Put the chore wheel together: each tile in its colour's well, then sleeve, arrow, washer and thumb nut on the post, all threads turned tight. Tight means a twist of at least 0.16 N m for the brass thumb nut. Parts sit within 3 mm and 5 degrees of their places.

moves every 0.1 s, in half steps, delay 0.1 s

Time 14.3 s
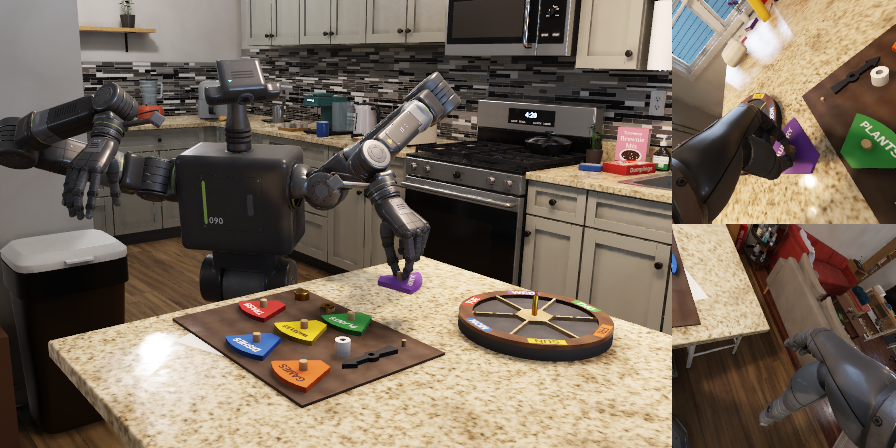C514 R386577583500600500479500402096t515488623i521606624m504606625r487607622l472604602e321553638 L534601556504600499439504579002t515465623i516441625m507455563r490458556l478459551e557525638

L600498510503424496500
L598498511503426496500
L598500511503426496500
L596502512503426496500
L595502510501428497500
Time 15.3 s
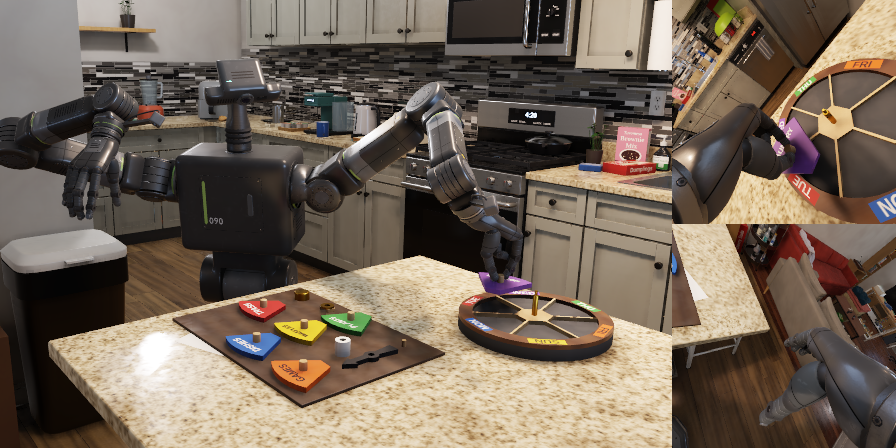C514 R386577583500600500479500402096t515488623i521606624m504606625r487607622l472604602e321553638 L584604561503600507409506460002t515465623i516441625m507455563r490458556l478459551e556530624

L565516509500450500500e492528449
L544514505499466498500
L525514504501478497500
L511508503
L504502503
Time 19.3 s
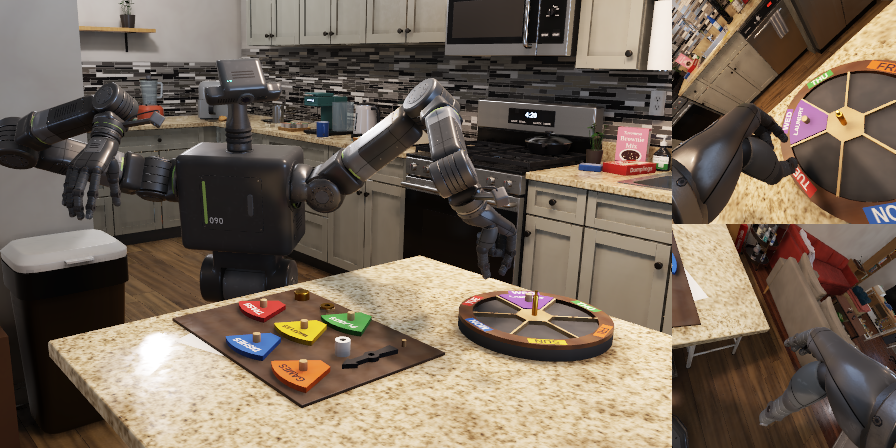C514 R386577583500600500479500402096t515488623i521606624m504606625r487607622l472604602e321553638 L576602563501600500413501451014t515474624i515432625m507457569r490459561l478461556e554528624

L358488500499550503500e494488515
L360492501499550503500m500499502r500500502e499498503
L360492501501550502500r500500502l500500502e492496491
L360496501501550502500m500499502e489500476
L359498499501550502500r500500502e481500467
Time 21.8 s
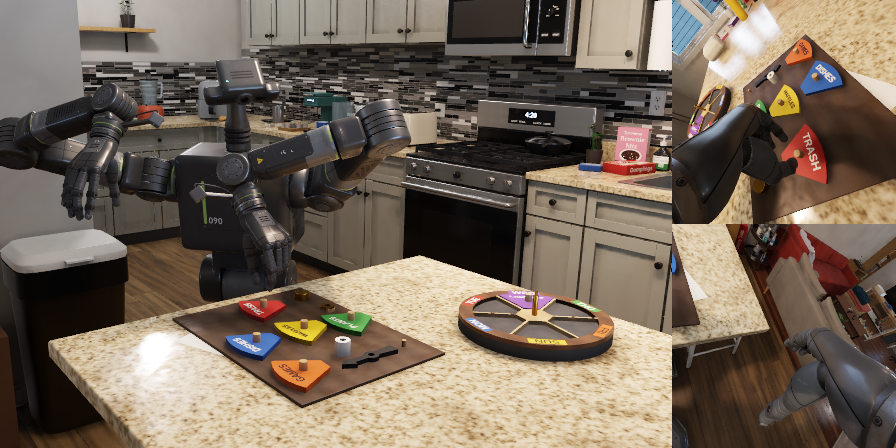C514 R385577583500600500479500402096t515488623i521606624m504606625r487607622l472604602e321553638 L468609562500600500434500575015t515474624i515432625m507457574r490459566l479461559e526537590

L504532503t500496500i500504500e495520487
L501534502e497526483
L501530502t499497500i500504500e498526485
L501520502t499497500i500504500e499520489
L501510502t500497500i501504500
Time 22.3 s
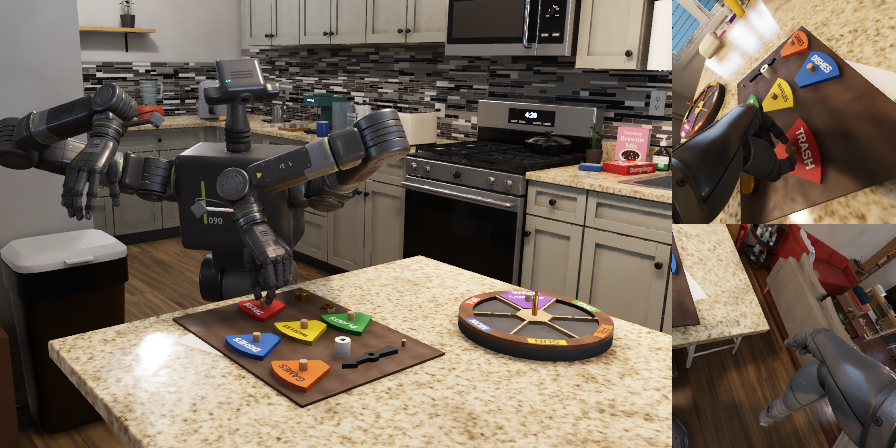C514 R385577583500600501479500402096t515488623i521606624m504606625r487607622l472604602e321553638 L468616562500600500434500575008t515470624i515436625m507457574r490459566l479461559e525541587

Lt500497500i500504500
Lt500497500i500504500
Lt500497500i500504500
Lt500499500i500502500
Lt501495499i501505498m499500499r500500499
Lt501491497i502509496m500500497r500500497l501500497
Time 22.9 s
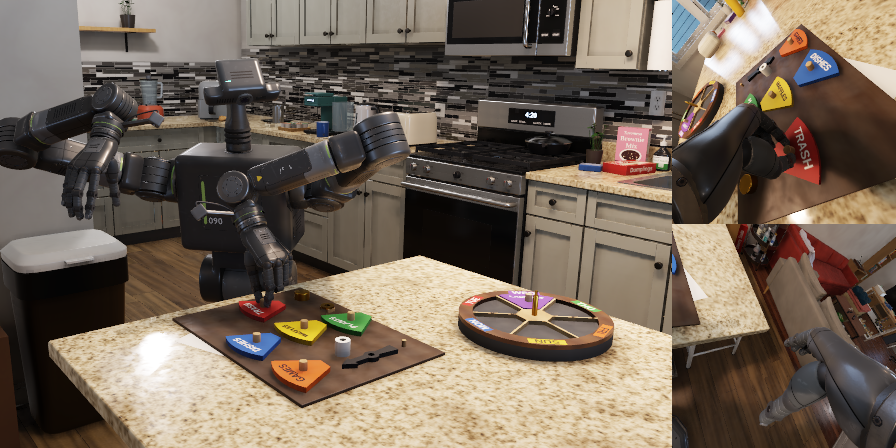C514 R385577583500600500479500402096t515488623i521606624m504606625r487607622l472604602e321553638 L468617562500600500434500575003t515467624i516441626m507457574r490459566l479461559e525543586

L504500503t501489496i502510496
Li501510497m500500497r500500497
Lm500500497r500500497l501500498
Lt501490497m500500497l500500498
Lm500500497r499500497l500500498
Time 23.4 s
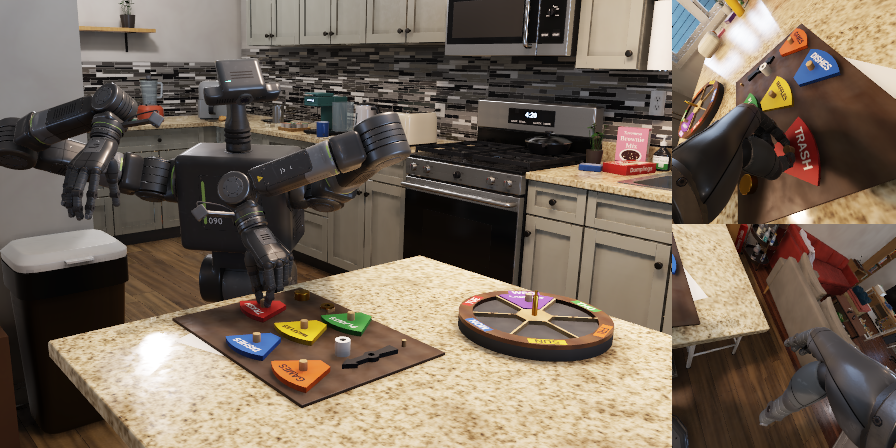C514 R385577583500600500479500402096t515488623i521606624m504606625r487607622l472604602e321553638 L468617562500600500434500575001t515466624i516442625m507457570r491459562l479461556e526543586

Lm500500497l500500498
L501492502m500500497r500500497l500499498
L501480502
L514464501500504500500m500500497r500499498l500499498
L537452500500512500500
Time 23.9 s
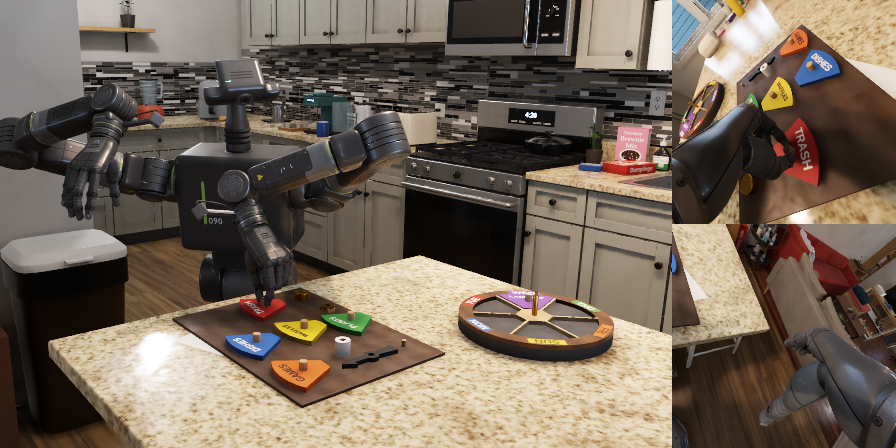C514 R385577583500600500479500402096t515488623i521606624m504606625r487607622l472604602e321553638 L468616562500600500434500575002t515466624i516442625m507456565r490460558l479460553e526542587

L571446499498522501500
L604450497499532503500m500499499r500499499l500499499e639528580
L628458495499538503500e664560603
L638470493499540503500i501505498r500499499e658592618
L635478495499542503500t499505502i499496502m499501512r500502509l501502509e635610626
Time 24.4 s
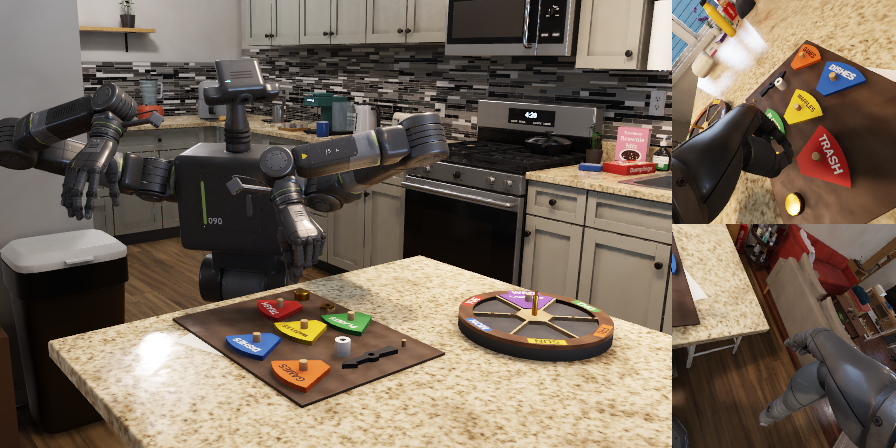C514 R385577583500600500479500402096t515488623i521606624m504606625r487607622l472604602e321553638 L487605561498600500451499587000t516460622i517448623m507456563r490458557l478459551e551546602

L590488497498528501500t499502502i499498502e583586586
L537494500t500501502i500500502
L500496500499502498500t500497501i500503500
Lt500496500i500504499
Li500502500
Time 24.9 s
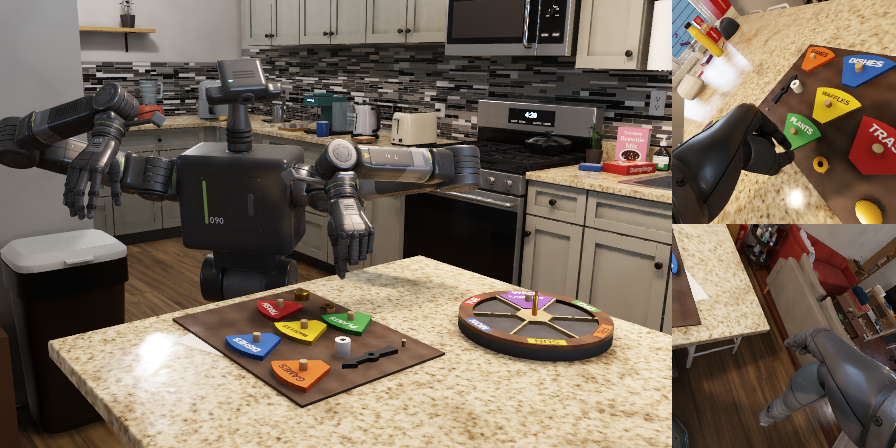C514 R386577583500600500479500402096t515488623i521606624m504606625r487607622l472604602e321553638 L505602560497600499469500595000t515461624i516447626m506457574r490460566l479461560e570561619

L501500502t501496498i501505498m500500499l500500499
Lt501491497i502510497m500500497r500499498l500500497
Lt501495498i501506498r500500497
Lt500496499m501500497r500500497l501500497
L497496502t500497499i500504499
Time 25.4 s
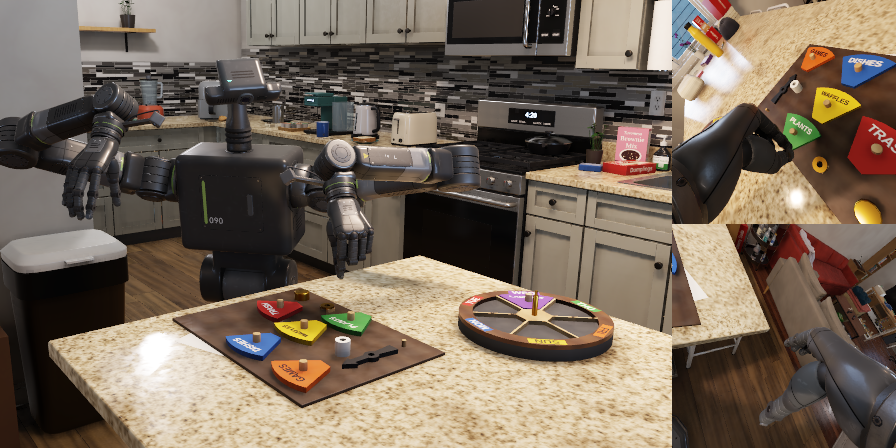C514 R386577583500600500479500402096t515488623i521606624m504606625r487607622l472604602e321553638 L505602560497600499468500595000t515460624i517449626m506457572r490460564l479461557e570561619

L489488501500496500500t500502500i500497500m500500499r499500500l501500500
L474482503499490498500t500510500i499488501m500500502r500500502l500500502
L452484504499482498500t500513500i498482501m500500504r500499503l500500503
L428494506501472497500i498487500r500500502
L406508505503464496500r500500502l500500502
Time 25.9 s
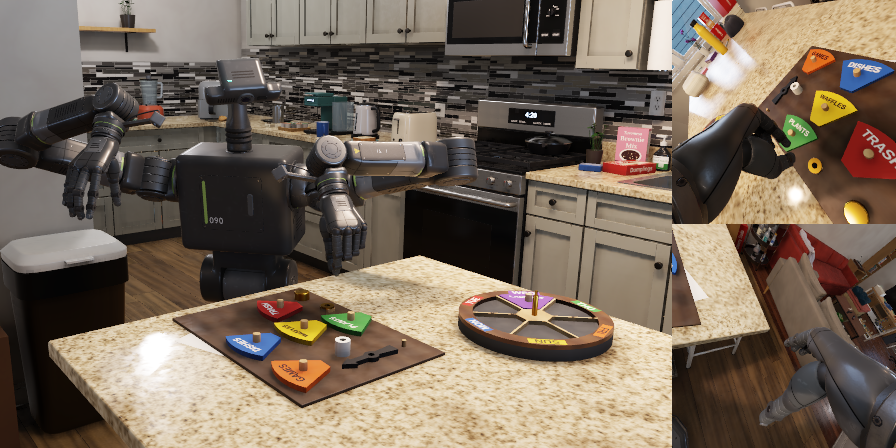C514 R386577583500600500479500402096t515488623i521606624m504606625r487607622l472604602e322553638 L501600560497600499463500593006t515468624i516438626m507457573r490460564l479461558e565555615

L396518506503460496500i500499499e375424405
L404526506501464497500e379450416
L428532506500472500500e406476438
L459530505500482500500e439492461
L480524505500490500500
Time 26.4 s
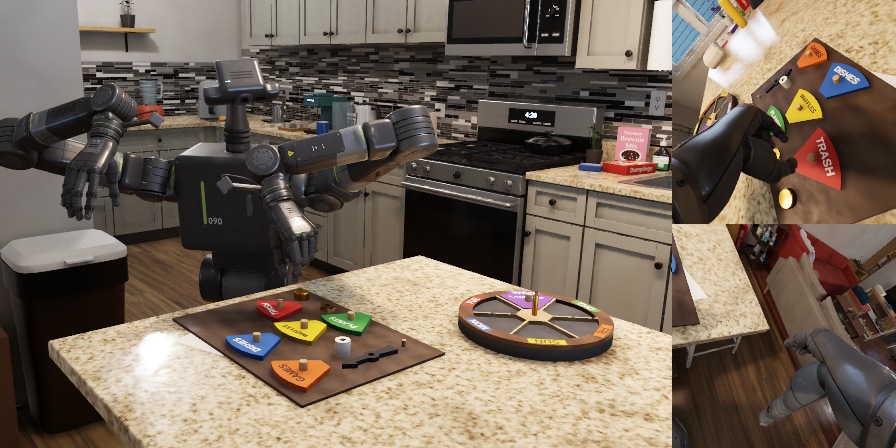C514 R385577583500600501479500402096t515488623i521606624m504606625r487607622l472604602e322553638 L479605561500600500438500578014t515474624i515433625m507456574r490460566l479461560e539540595

L495514503
hold
hold
hold
L501508502
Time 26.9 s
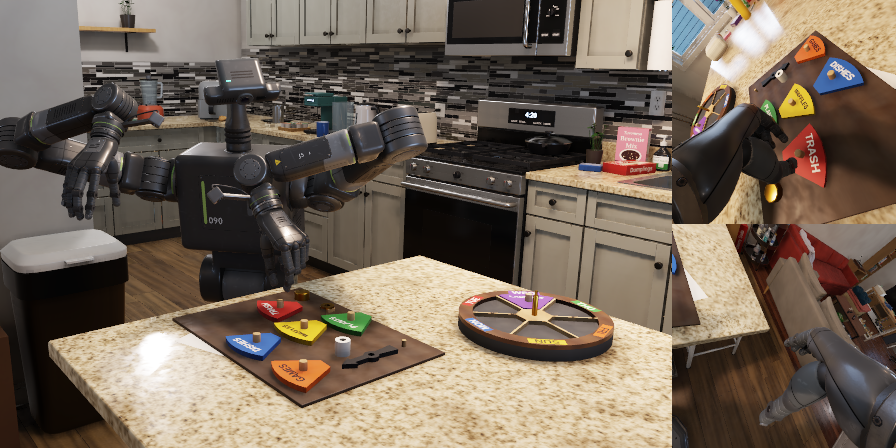C514 R386577583500600500479500402096t515488623i521606624m504606625r487607622l472604602e321553638 L476609562500600500434500575014t515474624i515433625m507456574r490460566l479461560e534540592

L501520502t500497500i500502500
L501532502501500502500t500495500i500504500
L501534502i500504500
L501528502t500496500i500504500
L499520503t500496500i500504500
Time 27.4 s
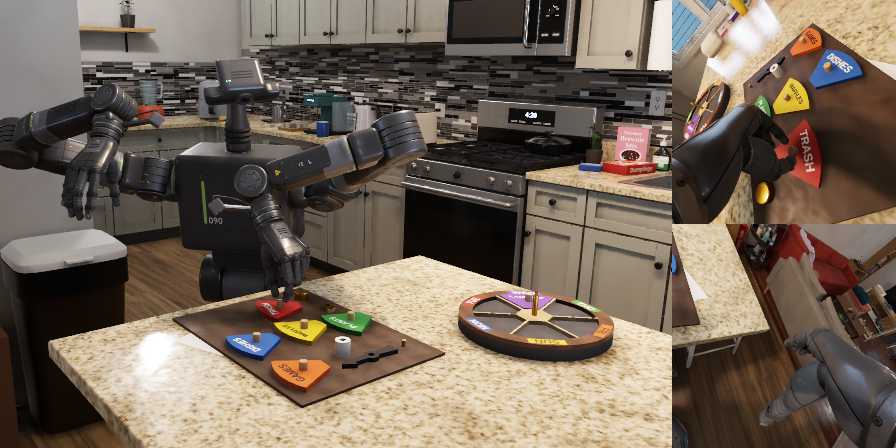C514 R386577583500600500479500402096t515488623i521606624m504606625r487607622l472604602e321553638 L476615562500600500434499575008t515469624i515437625m507456574r490460566l479461560e534542591

L499510503t500496500i500505500
Lt500496500i500505500
Lt501500500i500501500
Lt501496498i501505498m500500499r500500499l500500499
Lt501491497i502509497m500500497r500500497l500500497
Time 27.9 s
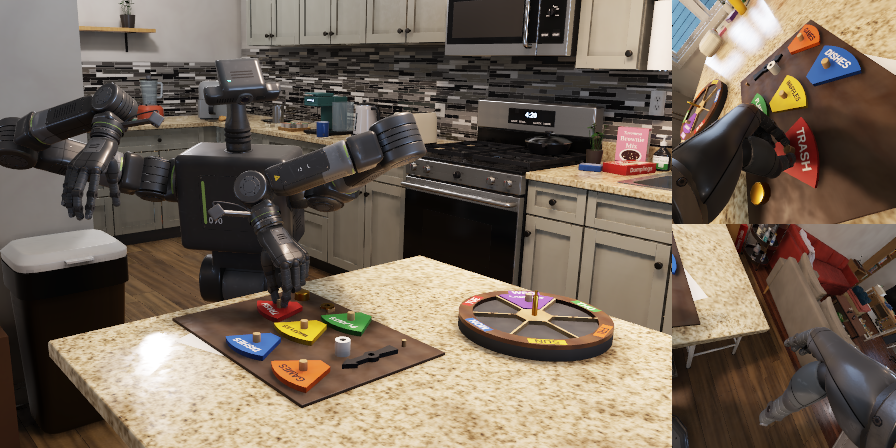C514 R386577583500600500479500402096t515488623i521606624m504606625r487607622l472604602e321553638 L476617562499600500434499575003t515467625i515440626m507456574r490460566l479461560e533543590

L501492502t501489496i502511496
L502482503i501510497m500500497r500500497l501500497
L513466502500504500500m500500497r500500497
L531452501498510501500m500500497r500500497l501499498e548496533
L561444498498518501500m500500497r500500497l500499498e586510555
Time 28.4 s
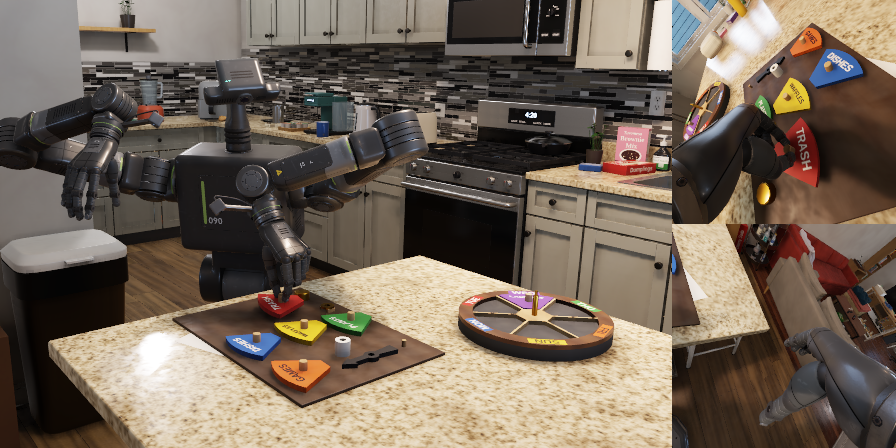C514 R385577583500600500479500402096t515488623i521606624m504606625r487607622l472604602e321553638 L478613562500600500435499576001t516465623i516441625m507456570r490460562l479461556e535542591

L595448497499528503500e622536583
L619458495499534503500i502511496m500500497r500499497l500500498e640564605
L628468495499538503500e635592617
L630476494499538503500m500500497l500499498e616616621
L628482495499540503500m500500497r499499498
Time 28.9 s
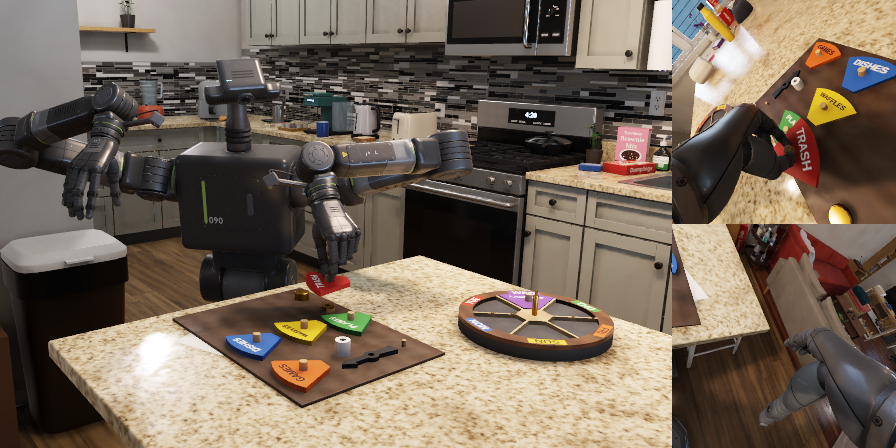C514 R386577583500600500479500402096t515488623i521606624m504606625r487607622l472604602e321553638 L503603560497600500457499590001t515465623i516442625m507456566r490459558l479460553e563553612

L628486495498540501500
L628488495500540500500
L630492494501540502500m500499499r500498499l500499499
L628496495501540502500
L630500494501540502500e502564545
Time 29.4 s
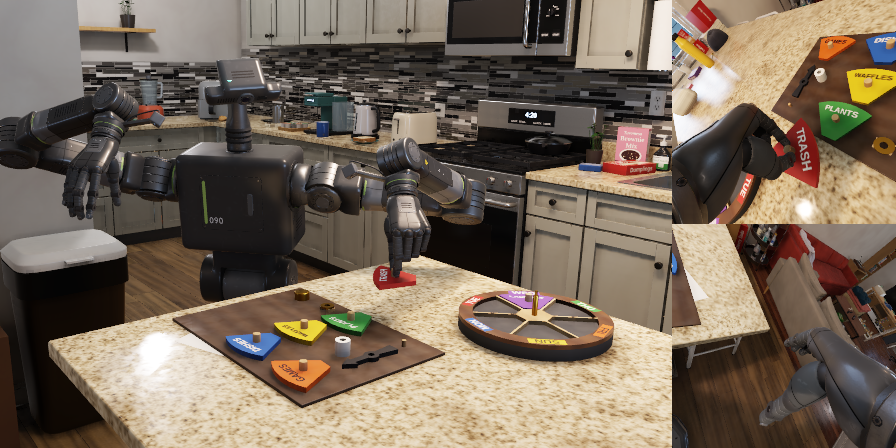C514 R386577583500600500479500402096t515488623i521606624m504606625r487607622l472604602e321553638 L535600558494600501489498599002t515465623i516442625m507455563r490457556l478458551e578583637

L627502493500540500500e500540532
L629508492500540500500e499522519
L625510494500540500500e499506507
L616516494501536502500
L600520494500532500500
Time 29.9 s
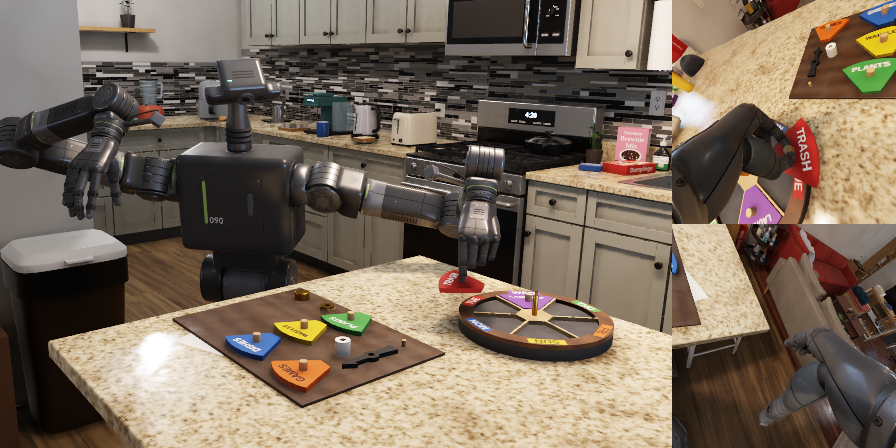C514 R386577583500600500479500402096t515488623i521606624m504606625r487607622l472604602e321553638 L566602557493600504522498597002t515465623i516442625m507455563r490457556l478458551e578593644

L575522494500524500500
L546524497499516498500
L522518499
L507508501
hold
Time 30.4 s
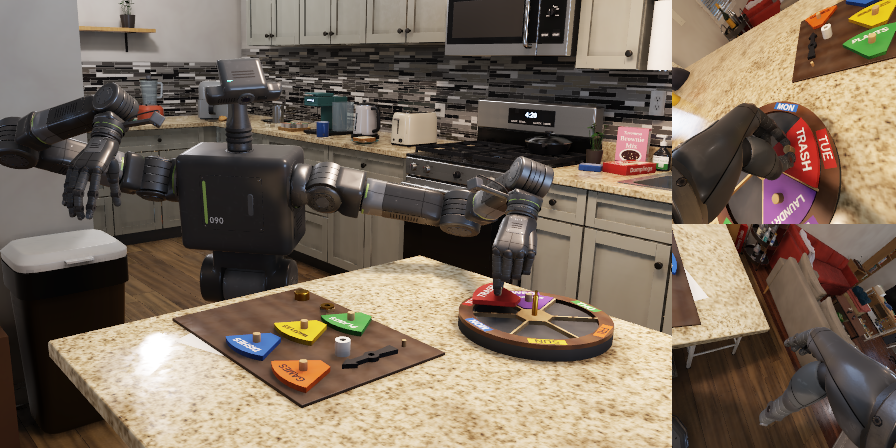C514 R386577583500600500479500402096t515488623i521606624m504606625r487607622l472604602e321553638 L581608556493600505537498593002t515465623i516442625m507455563r490457556l478458551e578591642

hold
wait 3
L496496500
hold
hold
hold
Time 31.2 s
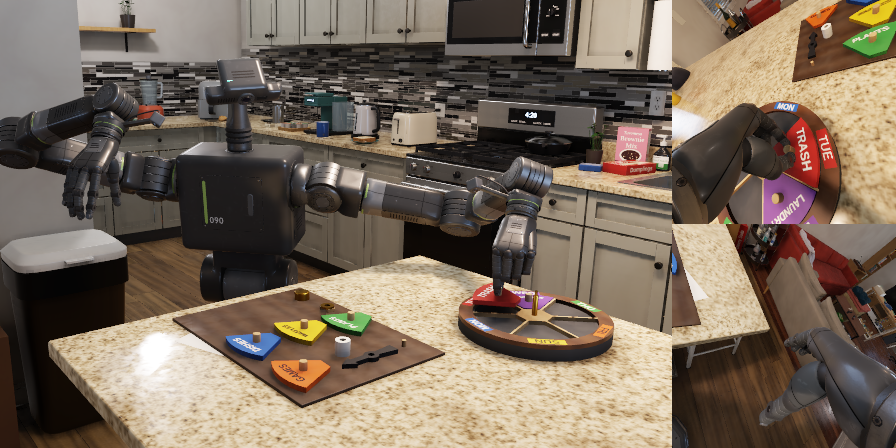C514 R386577583500600500479500402096t515488623i521606624m504606625r487607622l472604602e321553638 L581608556493600505537498593002t515465623i516442625m507455563r490457556l478458551e578591642

L498502497505504502500
L499508494508506502500
L500512496
L499514498503502501500
L502510499
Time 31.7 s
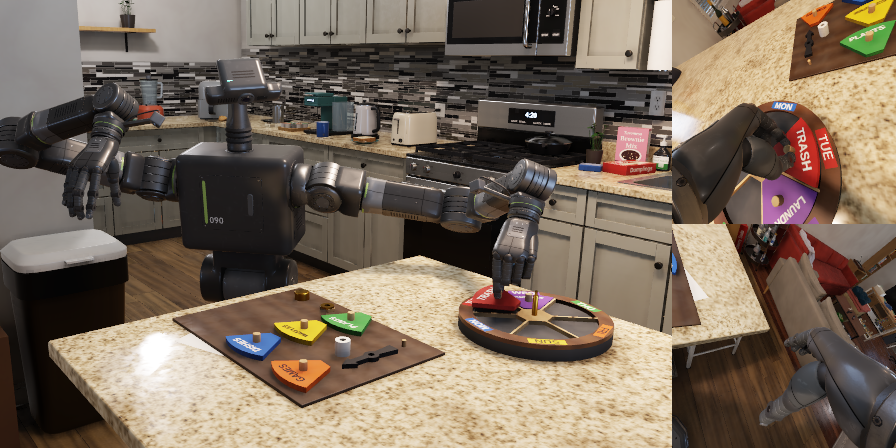C514 R386577583500600500479500402096t515488623i521606624m504606625r487607622l472604602e321553638 L581610555493599509539495592002t515465623i516442625m507455563r490457556l478458551e578589640

L505508497
L503504498497500495500
L498504501492500491500
L495504503491500489500
L493506504492500491500
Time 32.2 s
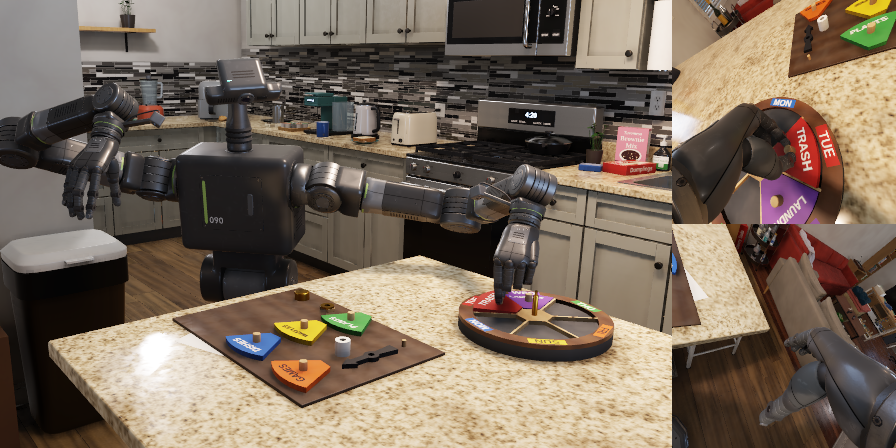C514 R386577583500600500479500402096t515488623i521606624m504606625r487607622l472604602e321553638 L581612555495600507539495592002t516466624i516442625m507455563r490457556l478458551e578590641

hold
hold
hold
Lt500492498i501507497
L497496499t500497499i500502499
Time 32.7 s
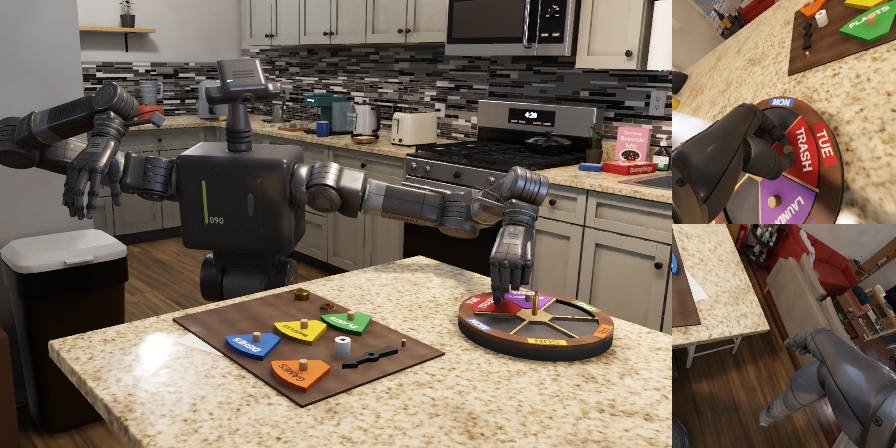C514 R386577583500600500479500402096t515488623i521606624m504606625r487607622l472604602e321553638 L581613555499600504539497592002t516466624i516442625m507455563r490457556l478458551e578593643

L498494501t500501500i500499500
L498488501t500501500i500499500
L498476501t500502500i500498500
L493464499t500502500i500498500
L473452497499502498500t500506500i499493500m500500502r500501501l500501501
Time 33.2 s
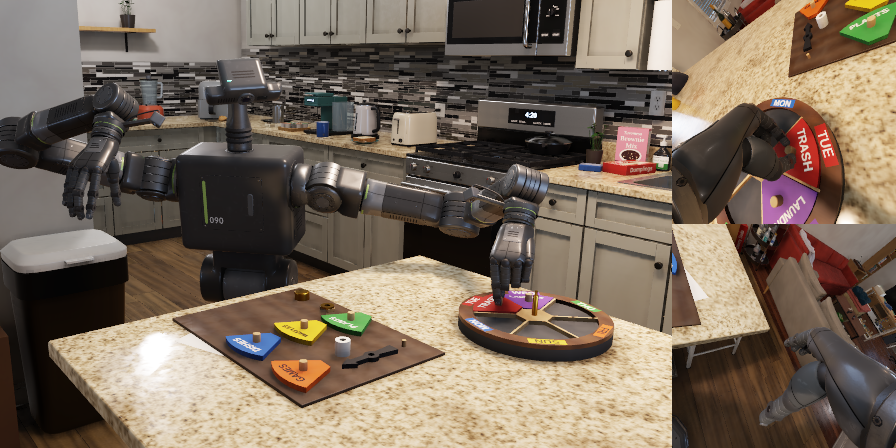C514 R386577583500600500479500402096t515488623i521606624m504606625r487607622l472604602e321553638 L581611555499600504539497592005t515468624i516440625m507455563r490457556l478458551e578592643

L446448494499504498500i499493500r500501502
L407452490499506498500m500501507r500502506l501502505
L380462487498508501500m499501504r500501504l501501503
L363476485498510501500m499501507r500501506l501501506
L360486485498512501500t500501501m500500505r500501505l500501504
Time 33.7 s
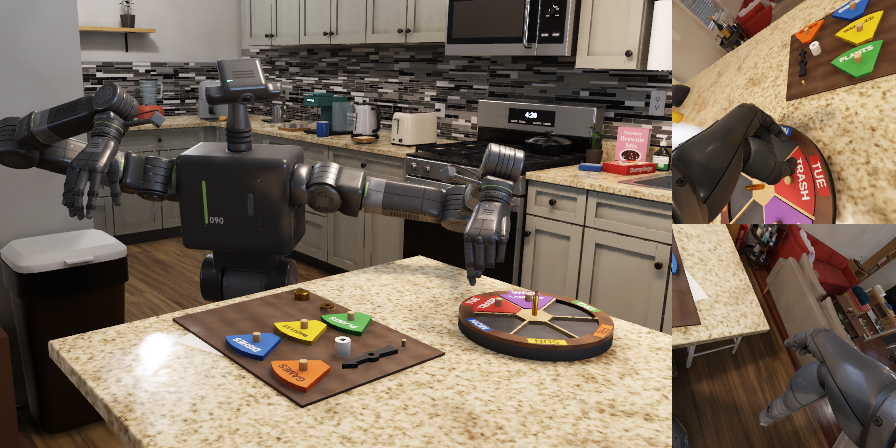C514 R386577583500600500479500402096t515488623i521606624m504606625r487607622l472604602e321553638 L565601553500600503543497590014t515474624i515432625m507456568r490459560l478460554e578588639

L359498483497512499500m500500505l500501504
L360504485498510501500r500500502
L360512485498510501500
L363518485497510502500
L383526488497510502500e486454459
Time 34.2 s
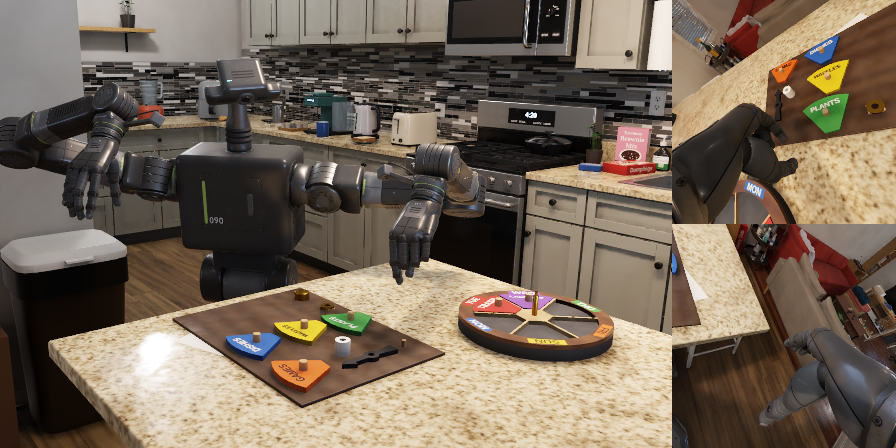C514 R386577583500600500479500402096t515488623i521606624m504606625r487607622l472604602e321553638 L535600549501600502550498587015t515475625i515432625m506457574r490460566l478461559e577577633

L405530490498508501500e486468462
L436532492e489482472
L463528496498502501500e494492485
L484518500e499498498
hold
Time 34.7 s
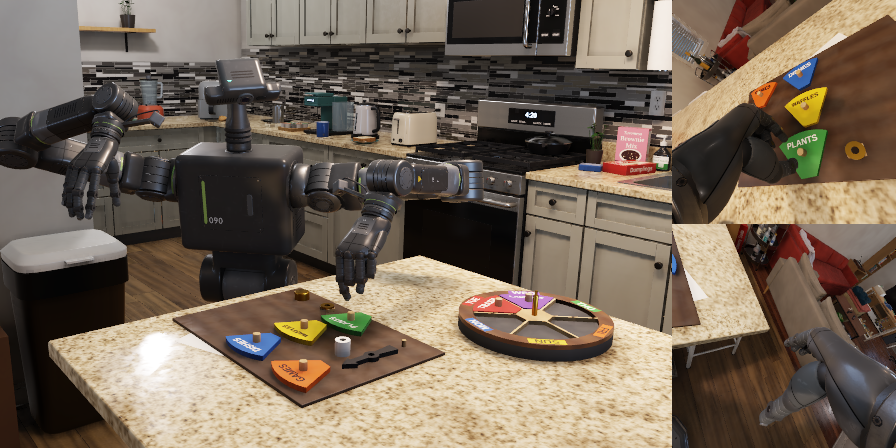C514 R386577583500600500479500402096t515488623i521606624m504606625r487607622l472604602e322552638 L511608546501600501555499583015t515475625i515432625m506457574r490460566l478461559e573569625

hold
hold
hold
L501508502
L502522503t500496500i500501501
L502532503t500494500i500503501
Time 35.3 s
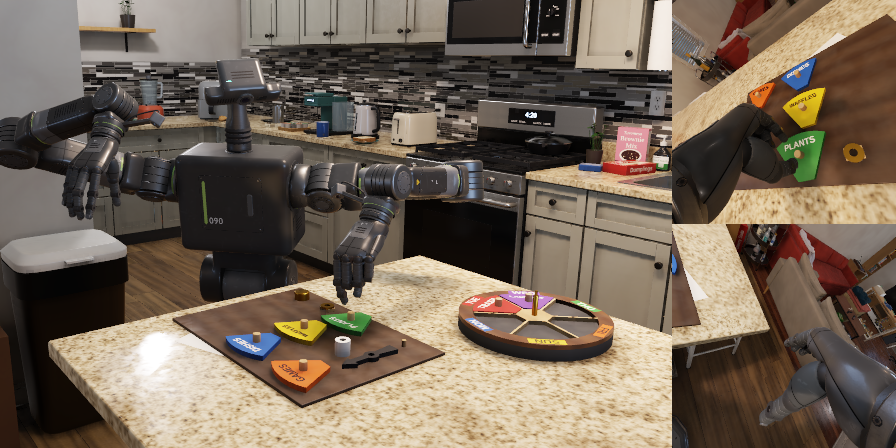C514 R386577583500600500479500402096t515488623i521606624m504606625r487607622l472604602e321553638 L510609546500600500556500583015t515475625i515432625m506457574r490460566l478461559e573569625

L501532502t500494500i500505500
L498528501t500494500i501507500
L498520501t500495500i501507500
L498510501t500495500i501506500
L499502503498500501500t500494500i500505500
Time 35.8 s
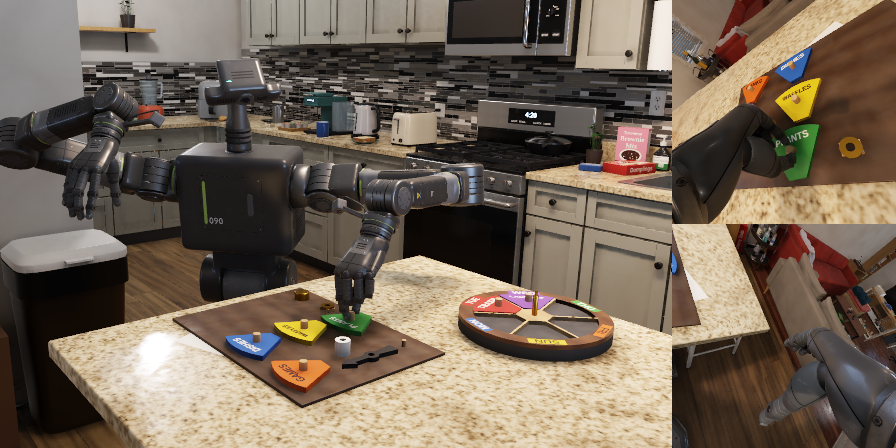C514 R386577583500600500479500402096t515488623i521606624m504606625r487607622l472604602e322553638 L510617546500600500556499583004t515466625i516439626m506457574r490460566l478461559e574571625

Lt500495498i500505498
Lt501491496i501509496m500500498r500500498l501500498
Lt501488495i502513495m500500497r500500497
L498498501m500500497r500500497l501499497
L498496501m500500497r500500497
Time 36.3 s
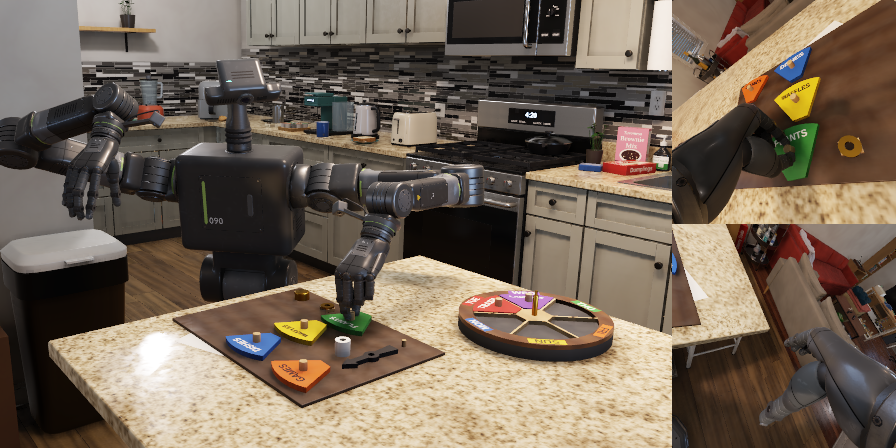C514 R386577583500600500479500402096t515488623i521606624m504606625r487607622l472604602e321553638 L510617546500600500556500583001t515465624i516441625m506456572r490460563l479461558e574572626

L498484501m500500497r500500497l501500498
L503470501500498500500m500500497r500500497l500500498
L517452502500484500500
L537440504500468500500m500500497r500500497l500500498
L561434507498450501500
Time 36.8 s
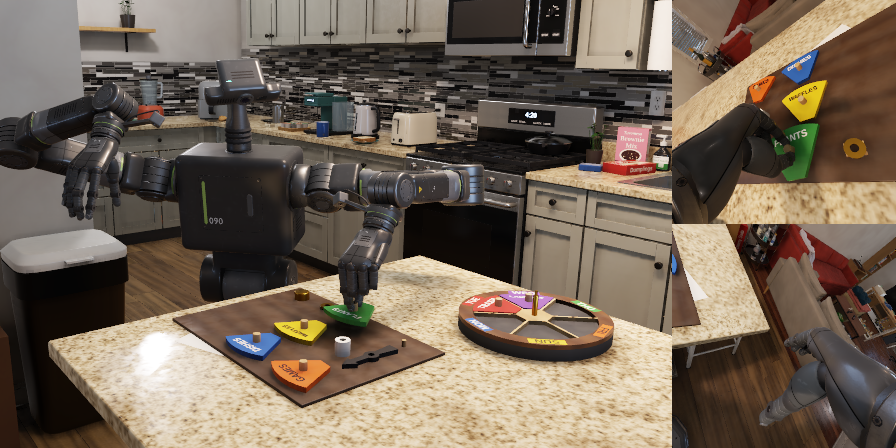C514 R386577583500600500479500402096t515488623i521606624m504606625r487607622l472604602e322553638 L512613546500600500553500585001t515465624i516441625m506456568r490460560l479460554e574571626

L580438508498436501500m500500497r500499498l500499498
L589446507498428501500
L591452506499426498500m500500497r499499499l500499499
L591458506499426498500
L591462506497426499500m500499498r500499499l500499499
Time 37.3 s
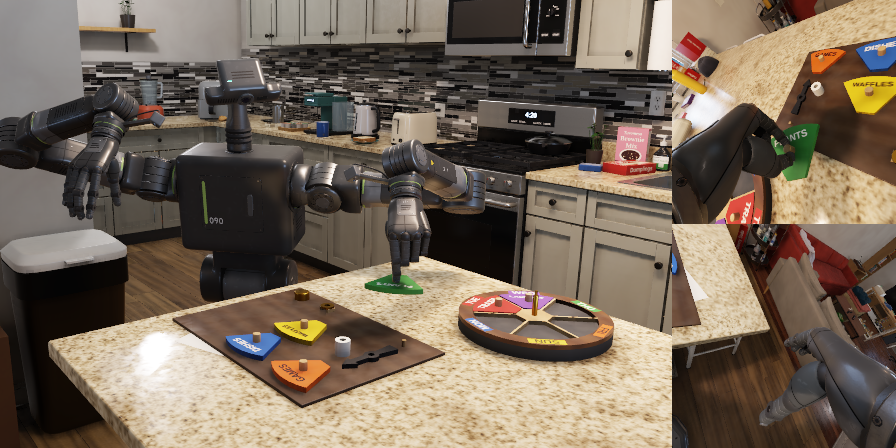C514 R386577583500600500479500402096t515488623i521606624m504606625r487607622l472604602e321553638 L533598547499600498497502600001t515465624i516441625m507456564r490459557l478459552e576577632

L591468506497426499500
L591472506498426497500
L591474506500424496500r499499499
L589478507498426497500
L588482505498426497500
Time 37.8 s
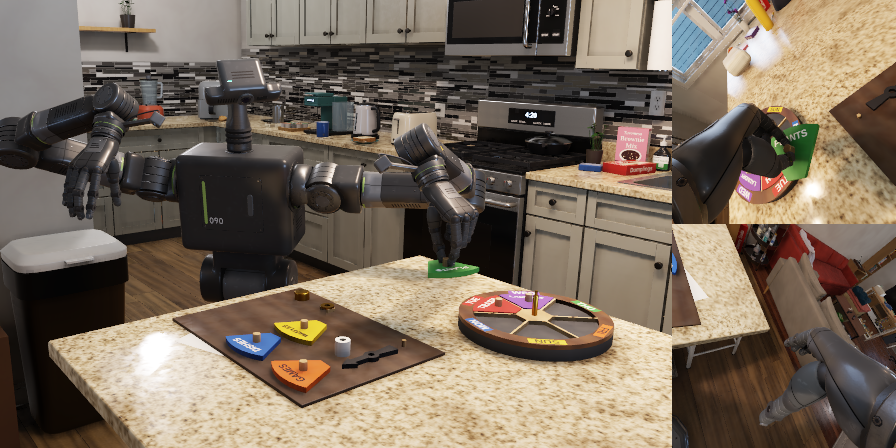C514 R386577583500600500479500402096t515488623i521606624m504606625r487607622l472604602e321553638 L556591549501600496438504579002t515465624i516441625m507455562r490458556l478458551e577576633

L591484506498426497500
L590486504500426496500
L590490504501426497500
L588496505500426496500e489472472
L591502506500424496500
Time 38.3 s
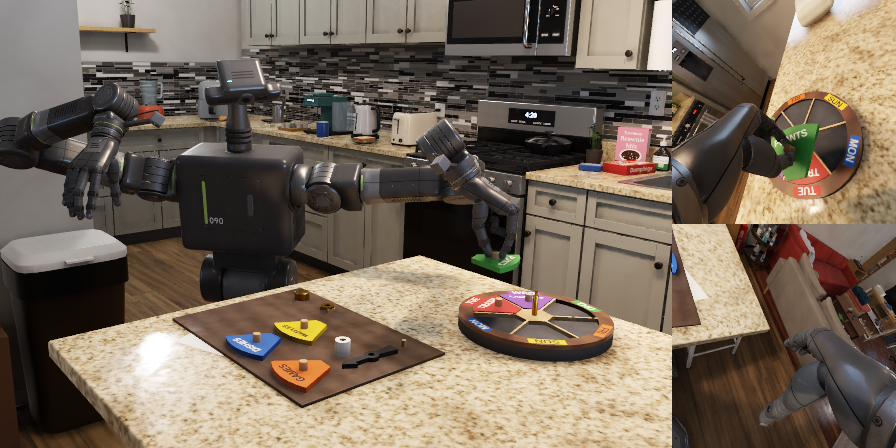C514 R386577583500600500479500402096t515488623i521606624m504606625r487607622l472604602e321553638 L578588550504600497404505528002t515465624i516441625m507455562r489457556l478458551e575570629

L591510506500424496500
L590514504500426496500
L588528505500428496500
L586542506500430496500
L572560505501442497500
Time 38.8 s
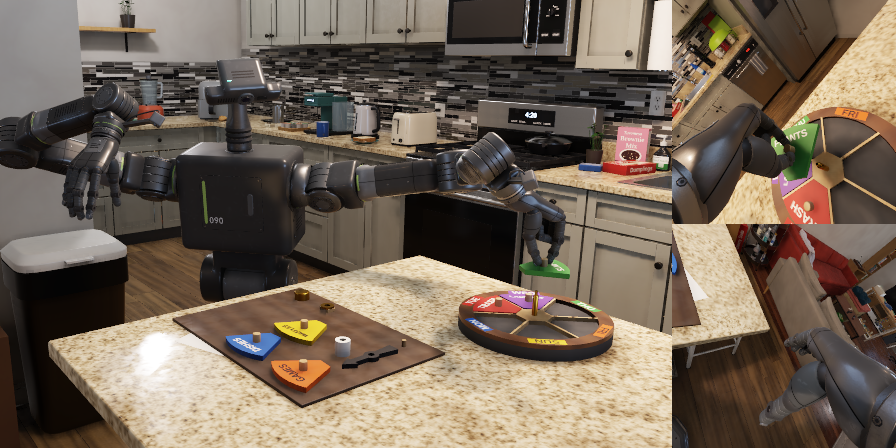C514 R386577583500600500479500402096t515488623i521606624m504606625r487607622l472604602e321553638 L601593551507600501407507465002t515464624i516441625m507455562r489457556l478458551e570563621

L553568505501456497500
L530562504501474497500e483502473
L511544503e492498486
L501520502
hold
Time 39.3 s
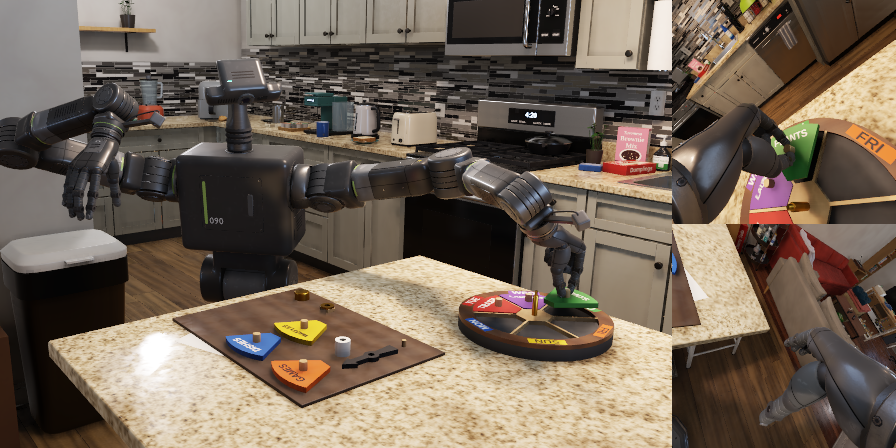C514 R386577583500600500479500402096t515488623i521606624m504606625r487607622l472604602e321553638 L611608552508600505420509441002t515464624i516441625m507455562r489457556l478458551e565562611

L497498504498500501500
hold
hold
L501502502500498500500
L502508503501496502500
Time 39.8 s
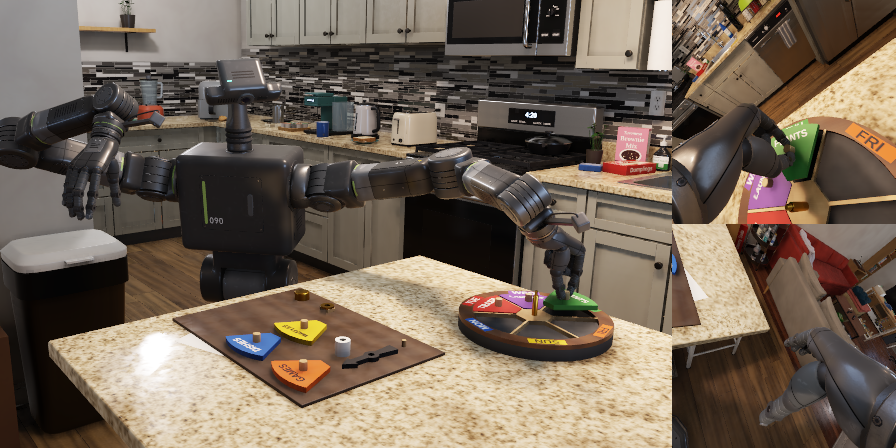C514 R386577583500600500479500402096t515488623i521606624m504606625r487607622l472604602e321553638 L611608552508600504420508441002t515464624i516441625m507455562r489457556l478458551e566562612

L501512502e492494491
L498512501
L494508501
L491508500498500501500
L494504501497500506500
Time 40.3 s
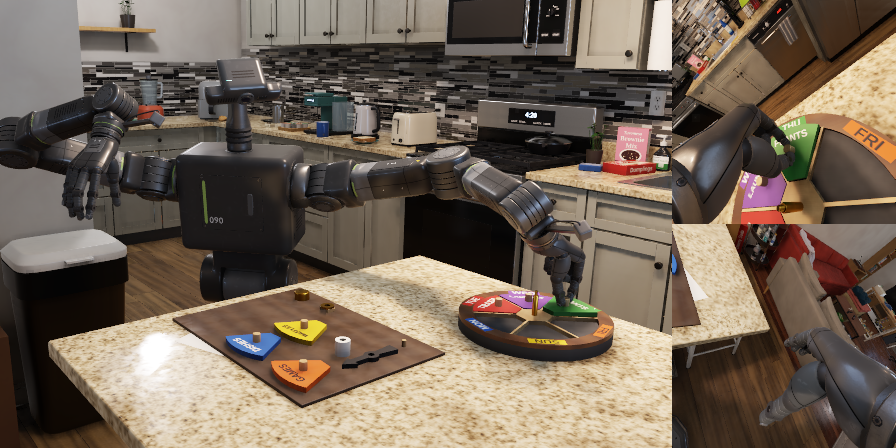C514 R386577583500600500479500402096t515488623i521606624m504606625r487607622l472604602e321553638 L611612552507600504420508440002t515464624i516441625m507455562r489457556l478458551e565562610

L499504503494500510500
L500504504495500512500t502490497
L502504503496500509500
L501500502497500506500
hold
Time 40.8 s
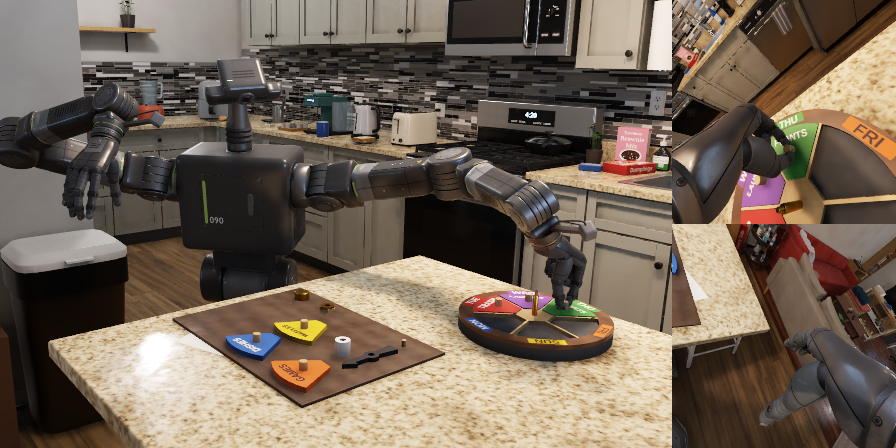C514 R386577583500600500479500402096t515488623i521606624m504606625r487607622l472604602e321553638 L611614552500600501420501440002t515464624i516441626m507455562r489457556l478458551e565563611

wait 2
Lt501495498i501506498
L499496503t500499500i500499500
L499494503t500501500
L498490501t500501500i500498500
L497478502t500502500
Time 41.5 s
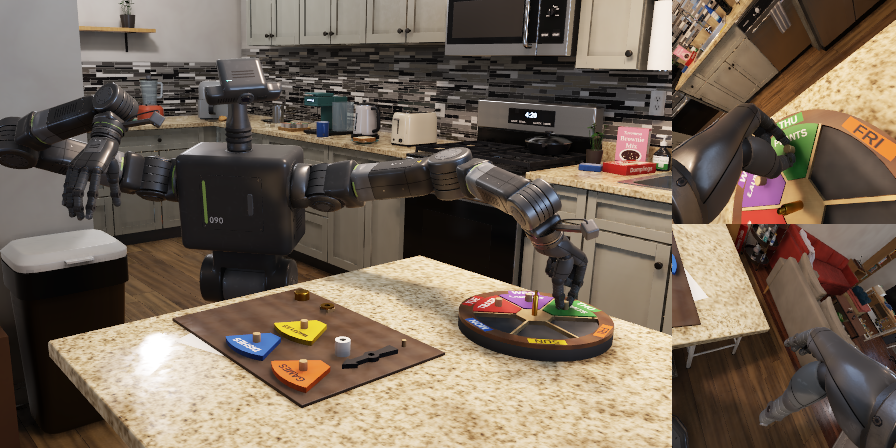C514 R386577583500600500479500402096t515488623i521606624m504606625r487607622l472604602e321553638 L611613552498600501420499440004t515466624i516439626m507455562r489457556l478458551e566563612

L494462501t500503500i499497500
L484442500500504500500t500508500i499493500m500501504r500500503l501502502
L466430496500512500500r500501504l501502503
L431428488500524500500m500501508r500502507l501502506
L400434481500536500500i500499500m500500505
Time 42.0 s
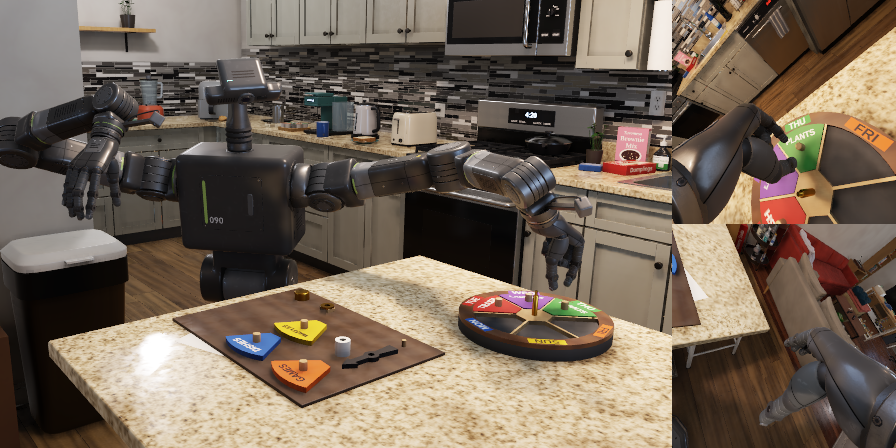C514 R386577583500600500479500402096t515488623i521606624m504606625r487607622l472604602e321553638 L607602551499600500417499444015t514474624i515432626m507456566r490458559l479460554e565559612

L380450474499542498500m500499504r500499503l500500503e496458518
L372464473500544500500m500500502r500500502l500500502e485440513
L368476473500546500500m499500502r500500502l500500502e473426509
L368484473501546502500m499500502e466432501
L366492474501548502500m500500502e467448494
